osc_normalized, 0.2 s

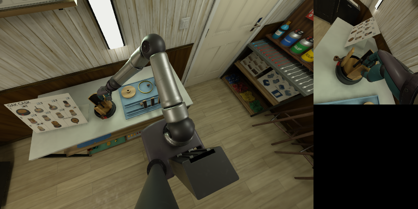R 509 373 198, 3 16 -99, 35 92 16, 7, tips 15 35 124, 24 56 126, 6 56 125, -10 42 56, -22 41 51. Base. Camera 1 134 918, 41 -15 -90, -35 -94 0

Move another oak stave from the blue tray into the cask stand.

[-0.007, -0.006, -0.021, -0.001, 0.002, 0.005, 1.00, 0.000, 0.000, 0.000, 0.000, 0.000, 0.000, 0.000, 0.000, 0.000, 0.000, 0.000, 0.000, 0.000, 0.000, 0.000, 0.000, 0.000, 0.000]
